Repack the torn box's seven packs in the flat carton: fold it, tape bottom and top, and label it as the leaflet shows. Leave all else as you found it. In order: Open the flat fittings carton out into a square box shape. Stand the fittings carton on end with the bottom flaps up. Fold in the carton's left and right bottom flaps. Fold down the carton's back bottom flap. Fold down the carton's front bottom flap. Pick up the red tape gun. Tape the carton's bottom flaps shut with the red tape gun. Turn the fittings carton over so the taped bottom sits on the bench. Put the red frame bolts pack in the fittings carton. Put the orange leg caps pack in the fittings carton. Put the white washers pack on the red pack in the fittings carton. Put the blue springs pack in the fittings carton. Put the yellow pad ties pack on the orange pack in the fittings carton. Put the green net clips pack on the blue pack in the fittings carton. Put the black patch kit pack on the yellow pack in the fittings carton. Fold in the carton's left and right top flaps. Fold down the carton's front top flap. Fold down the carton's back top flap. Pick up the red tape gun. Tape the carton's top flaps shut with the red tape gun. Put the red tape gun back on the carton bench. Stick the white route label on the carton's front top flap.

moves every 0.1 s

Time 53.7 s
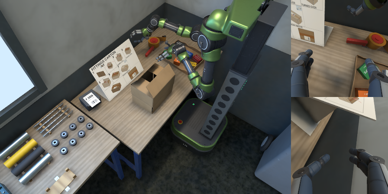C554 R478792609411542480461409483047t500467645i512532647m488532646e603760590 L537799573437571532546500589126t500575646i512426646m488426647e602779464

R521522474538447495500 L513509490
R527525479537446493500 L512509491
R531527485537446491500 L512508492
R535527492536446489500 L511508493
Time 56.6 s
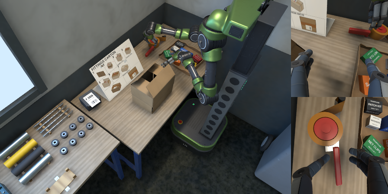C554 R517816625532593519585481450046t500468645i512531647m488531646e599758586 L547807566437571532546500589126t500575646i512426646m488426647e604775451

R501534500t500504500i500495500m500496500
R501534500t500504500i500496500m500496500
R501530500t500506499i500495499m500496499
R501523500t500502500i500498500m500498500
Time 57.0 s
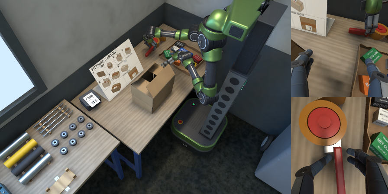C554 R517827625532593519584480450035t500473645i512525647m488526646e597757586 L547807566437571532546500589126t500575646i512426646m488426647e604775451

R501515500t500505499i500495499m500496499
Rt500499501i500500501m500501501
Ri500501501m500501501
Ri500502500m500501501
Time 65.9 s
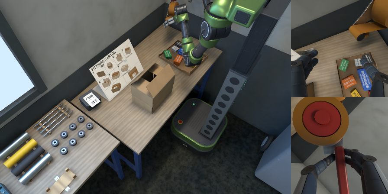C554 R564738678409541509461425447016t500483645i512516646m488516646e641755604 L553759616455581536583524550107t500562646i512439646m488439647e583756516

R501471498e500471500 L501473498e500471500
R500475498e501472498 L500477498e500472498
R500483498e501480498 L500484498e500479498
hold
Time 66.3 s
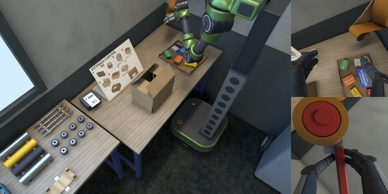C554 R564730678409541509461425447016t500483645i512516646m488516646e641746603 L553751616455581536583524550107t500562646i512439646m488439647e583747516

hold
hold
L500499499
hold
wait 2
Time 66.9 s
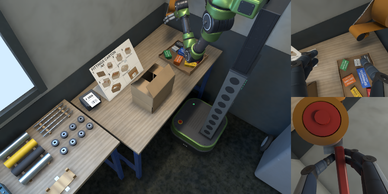C554 R564730678409541509461425447016t500483645i512516646m488516646e642745603 L553751616455581536583524550107t500562646i512439646m488439647e583746515

Rt500527487m500478490 B498504500
B496510500
B493517500
B491523500
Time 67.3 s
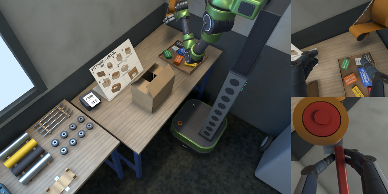C554 R563730674409541509461425447016t500483645i512516646m488516646e641745599 L552751612455582536583524550107t500562646i512439646m488439647e582746512

B488530500
B485536499
B483542499
B481547500
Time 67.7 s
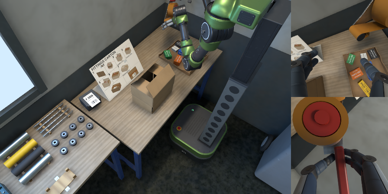C554 R559730658409541509461425447016t500483645i512516646m488516646e637745584 L548751595455581536583524550107t500562646i512439646m488439647e579746497

B479551500
B477555500
B475559499
B474563500
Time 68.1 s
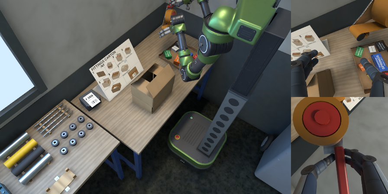C554 R553730634409541509461425447016t500483645i512516646m488516646e631745561 L542751571455582536583524550107t500562646i512439646m488439647e572746474

B473566499
B472569500
L500499498 B471570499
B470571500
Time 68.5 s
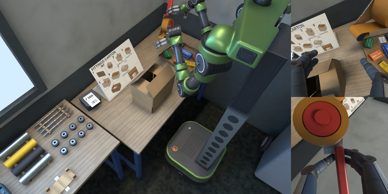C554 R545730604409541509461425447016t500483645i512516646m488515646e623745532 L534751542455581536583524550107t500562646i512439646m488439647e565746445

B470572499
B471572500
B471571499
B472569500
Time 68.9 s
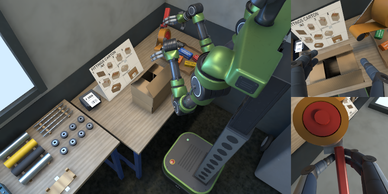C554 R538730577409541509461425447016t500483645i512516646m488515646e615745502 L527750515455581536583524550107t500562646i512439646m488439647e556746414

B472567500
B473564500
B474561499
B476558499
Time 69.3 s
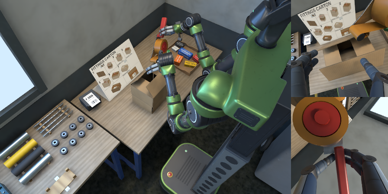C554 R530730546409541509461425447016t500483645i512516646m488515646e608745474 L518750484455581536583524550107t500562646i512439646m488439647e549746387

B478554500
B480549500
B482544500
B485539499
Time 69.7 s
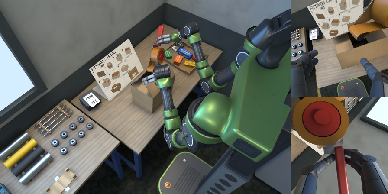C554 R524730525409541509461425447016t500483645i512516646m488515646e602745452 L513750463455581537583524550107t500562646i512439646m488439647e543746365

B487533500
B489526500
B491520500
B494514499
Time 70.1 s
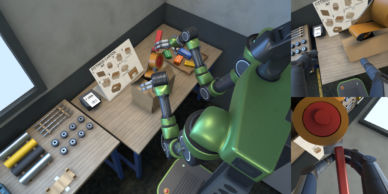C554 R521730515409541510461425447016t500483645i512516646m488515646e598745440 L510750452455581537584524550107t500562646i512439646m488439647e540746353

B497507500
hold
hold
hold
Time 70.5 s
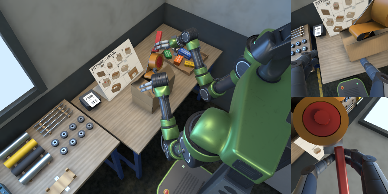C554 R521730514409541509461425447016t500483645i512516646m488515646e598745438 L510751452455582536583524550107t500562646i512439646m488439647e539746351

hold
hold
hold
hold
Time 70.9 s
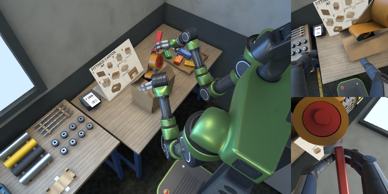C554 R521730514409541509461425447016t500483645i512516646m488515646e598745438 L510750452455581536583524550107t500562646i512439646m488439647e539746351

hold
hold
R518497517499502504500 L499502510497512500500
R536496535499504509500 L497504521494523500500
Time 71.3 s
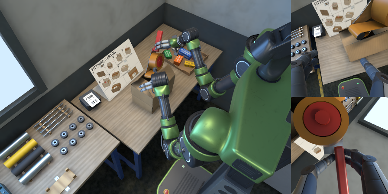C554 R523730516409539510461424447016t500483645i512516646m488515646e598745438 L510751453457582538586525545107t500562646i512439646m488439647e539746352

R552496552499506512500 L495505530492532500500
R558498559499507514500 L495506533493534499500
R559502561499507514500 L495505532495534497500
R558507559498507514500 L495505530497532495500
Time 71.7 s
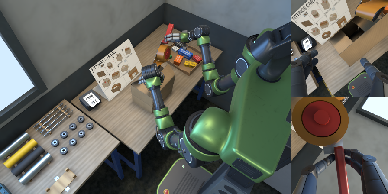C554 R540730535405526516470419451016t500483645i512516646m488516646e605744444 L508753464473585544596526510107t500562646i512438646m488439647e533740363

R557514557499507513500 L494504527499530494500
R555522554499507513500 L494504525500527493500
R551535551499507512500 L495504523502525492500
R547545547499506511500 L496504521503522492500
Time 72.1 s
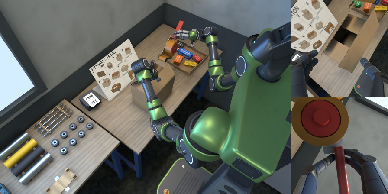C554 R557737553403513522478414453016t500483645i512516646m488516646e612742450 L507755473493587549596519481107t500562646i512438646m488439647e526733372

R540555540499506510500 L496503519505520491500
R534561533499505508500 L496503518505518491500
R527563525499504506500 L496503516505517491500
R521560519499503504500 L497503515505515492500
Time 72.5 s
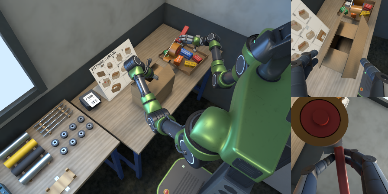C554 R568756565404504526484412455016t500483645i512516646m488516646e616739454 L506756479512584553592511462107t500562646i512438646m488439647e520726378

R515548513 L497502513506513492500
R509536508 L498502512506511493500
R505520504 L499500508504508495500
L499500503
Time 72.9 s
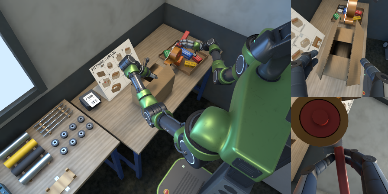C554 R571768568404503527484412455016t500483645i512516646m488516646e618736459 L506757484524580555587507452107t500562646i512438646m488439647e516719383

hold
hold
hold
hold
hold
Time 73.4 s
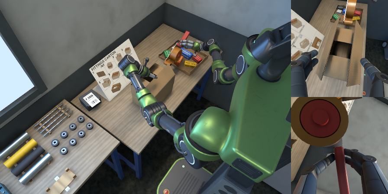C554 R571769568404504528484412455016t500483645i512516646m488516646e618736459 L506757484525580555587507451107t500562646i512438646m488439647e515718384

Rt500527487m500477489
R500497497 L500498497
R500496497
hold
L500499497
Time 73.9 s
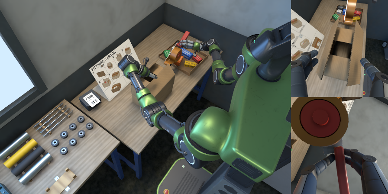C554 R571768568404504528484412455016t500483645i512516646m488516646e618736459 L506757483525580555587507451107t500562646i512438646m488439647e515718383

hold
hold
R500499497499500501500 L499514500
R500501497 L499529501
R499503496499500502500 L499538501500497500500
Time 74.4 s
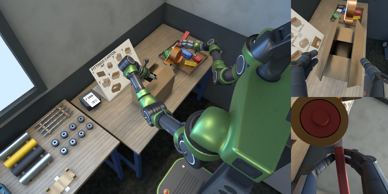C554 R571769568404504528484412456016t500483645i512516646m488516646e618736459 L505761484525580555587506451107t500562646i512438646m488439647e515718384

R499504496 L500538499500493500500
R499504496 L502535498500487500500
R500503495 L503533496501482500500
R500503495 L504530495501477500500
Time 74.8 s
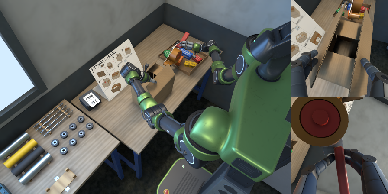C554 R570770567404503528485412456016t500483645i512516646m488516646e618736458 L505771484521580557591506458107t500563646i512438646m488438647e517722381

R500503495499500501500 L504528495501475500500m500501500
R499503496 L504526495500477500500
R499504496 L504523496500480500500
R498504497499500501500 L502520496m500503501
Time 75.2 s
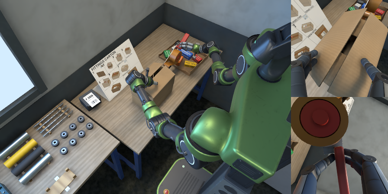C554 R570772566404502528485411456016t500483645i512516646m488516646e618737458 L506779484506579561598507482109t500563645i512438646m488437646e522730374

R499504497 L501516497499492500500m500504501
R499502497 L501513497
Lt500498501m500504501
Lm500504501
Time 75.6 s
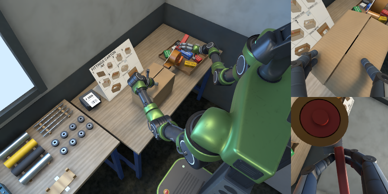C554 R570773566404502528486411456016t500483645i512516646m488516646e617737458 L506782484501579561599507489109t500564645i512438646m488437646e523732372

hold
Lt500497500m500505501
hold
R497499496 Lt500497501
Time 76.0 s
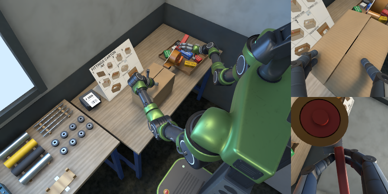C554 R570774566404502528486411456016t500483645i512516646m488516646e617737458 L506782484501579561599507490109t500564645i512438646m488437646e524732372

R492500491
R488500487 L500507497
R487500484 Lt500496501m500506502
R488499485
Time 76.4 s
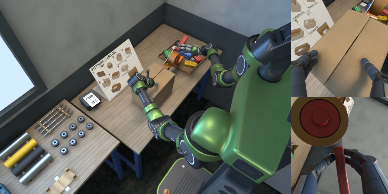C554 R568774563404502528485411457016t500483645i512516646m488516646e616739455 L506782484501579561599507490109t500564645i512438646m488437646e523732372

R491500487 Lm500506502
R492503490499500501500 Lm500507502
R494507492i500480491m500474488
R495511494 Lm500508502
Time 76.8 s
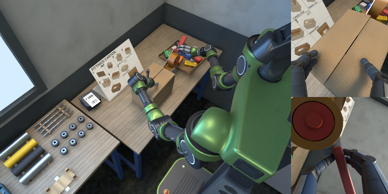C554 R566774561404502528485412456016t500483645i512515646m488517647e616741451 L506782484501579561599507490108t500563645i512438646m488437647e523732372

R496513495
R497510496 Lm500509501
R497503496
R497493496
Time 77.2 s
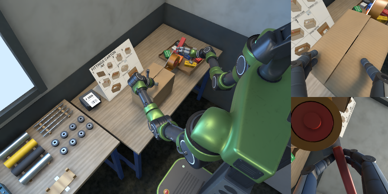C554 R565778560404502529484412455016t500483645i512514646m488518647e615740452 L506782484501579561599507490108t500563645i512438646m488437646e523732372

R498483496i500481491m500473486
R498476496 Lt500496502m500509502
R498472497
R499471497 Lt500495502m500510502
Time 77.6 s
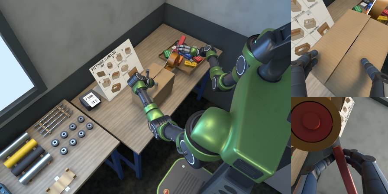C554 R565773560404503528484412455016t500483645i512514646m488518647e615741450 L506782484501579561599507490108t500563646i512438646m488437646e523732372

R499472498 Lt500495501
R498469496502499498500
R496462493510499492500 Lt500497501i500502501m500506502
R492456487517499487500 Lt500494501i500505501m500507501
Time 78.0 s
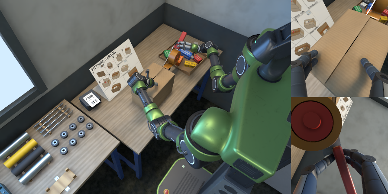C554 R565765560404504528483413454016t500483645i512514645m488518647e615742448 L506782484501579561599507490108t500563646i512439647m488437646e523732372

R489453482523500483500
R485454478525500482500
R482457474526500481500 Lt500495501m500506501
R479461471526500481500 Lt500496501i500499500
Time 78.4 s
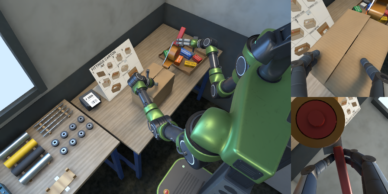C554 R561750554406516531467434433016t500483645i512515645m488516646e613746440 L506782484501579561599507490106t500563646i512443647m488437646e523732372

R476464468527500480500 Lt500497500m500504501
R474469465527500480500 Lt500498500i500498499
R472473462527500480500 Lt500499500i500498499
R470477459527500481500 Li500498500m500503501
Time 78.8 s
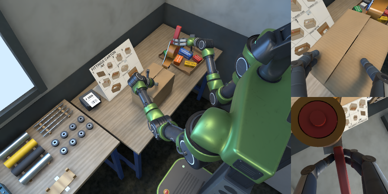C554 R554742545410526536456461419016t500482645i512515645m488516646e611749429 L506782484501579561599507490106t500563645i512442647m488437646e523732373

R469479458527500481500 Li500498500
R469482458526499481500
R470488459525499481500
R470494459524499481500
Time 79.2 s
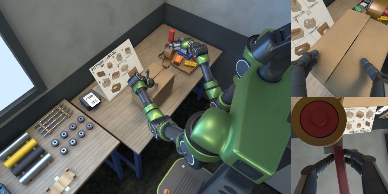C554 R544736531417533546451499413016t500482645i512515645m488516645e611752417 L506782484500579561599507490108t500563645i512440647m488437646e524732373

R470499460524500482500
R470502460524500483500i500481492m500476489
R470503460524500483500
R471504460524499482500 Lm500502501
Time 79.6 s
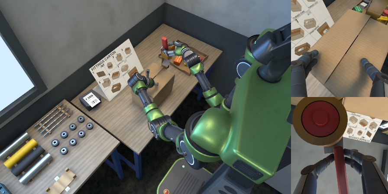C554 R536736521424536554453526416015t500482645i512515646m488515645e614752407 L506782484500579561599507490108t500563645i512440647m488437646e524732373

R471503460524499482500
R476503466520499485500
R484501477514499490500
hold
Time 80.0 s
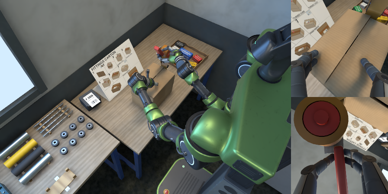C554 R527738509430536561461553425015t500483645i512515646m488515645e618752403 L506782484500579561599507490107t500563645i512440647m488437646e524732373

hold
hold
R500499499
hold
hold
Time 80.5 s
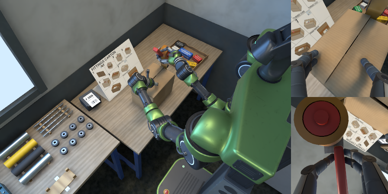C554 R526738508430535562463557427015t500483645i512515646m488515645e619752403 L506782484500579561599507490107t500563645i512440647m488437646e524732373

R500499498500503502500
R499501496498505505500
R497504494493505508500
R494506490489503510500
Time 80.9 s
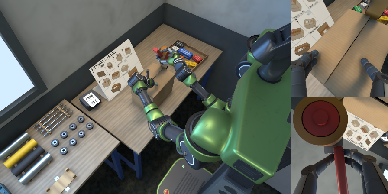C554 R526738507431534564458553427016t500482645i512515646m488515645e619752403 L506782484500579561599507490107t500563645i512440647m488437646e524732373

R489505484488501510500
R483502476489500508500 L501505497
R479500471492500505500
R477499468495500503500
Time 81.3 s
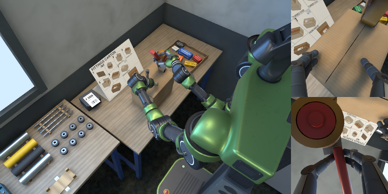C554 R521739500428535561452539421016t500483645i512515645m488517646e619752403 L506783484501579561599506491107t500563645i512440647m488437647e523731373

R476500468497500502500
R477500470
R483500478498500501500
hold
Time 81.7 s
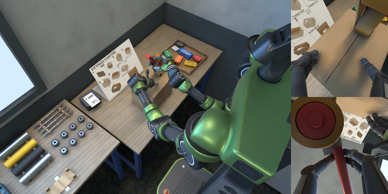C554 R514739492428535561452538421016t500483645i512515645m488517646e618752405 L506783484501579561599506491107t500563645i512440647m488438647e523731373

hold
hold
hold
R500500499 L490493494i500499500
R500500498 L478482491499499501500t500503501i500496500m500498500
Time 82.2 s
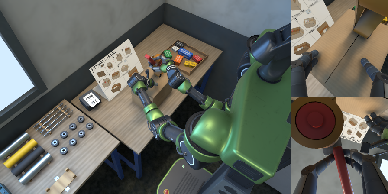C554 R514739491428535560452538421016t500483645i512515645m488517646e618752405 L506783483501579561599506491107t500563645i512440647m488438647e523732373

R497500494 L464466491499497500500t500508501i500491500m500492500
R493501489500500500500 L455452494498494499500t500511500i500489500m500489500
R488501483 L452445497497492498500t500509500i500491500m500491500
R484501478501500499500 L450443498496491498500m500496500
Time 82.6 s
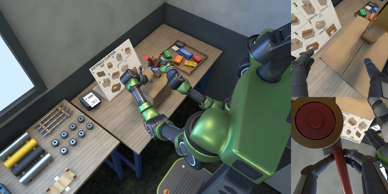C554 R512739489428535561452538421016t500483645i512515645m488517646e618752405 L493771481499581559600505495126t500574646i512427647m488427647e518729373

R481502474501500499500 L449443499496491497500t500501500
R480502472501500499500 L451445500496491497500
R480502472501499499500 L459451501497492497500
R480502472502499499500 L469458502497493498500
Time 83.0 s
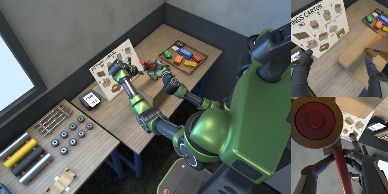C554 R506740481429535561452541422016t500483645i512515645m488517646e616752406 L478754481496583555600502505126t500575646i512426647m488426647e509721378

R480503472502499498500 L477464503498493499500
R480504472503500498500 L481469503498494499500
R480505472503500497500 L487478502
R480505472503500497500
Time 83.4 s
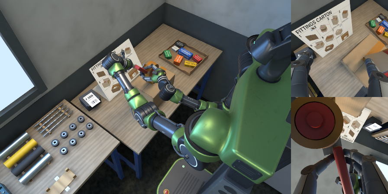C554 R500741473430534563454545424016t500483645i512515646m488517646e613752407 L471744483494584553599500512126t500575646i512426647m488426647e505714381

R480505472504500497500
R480505472504500497500 L500498499500499500500
R480505472504500497500
R480505472503499497500
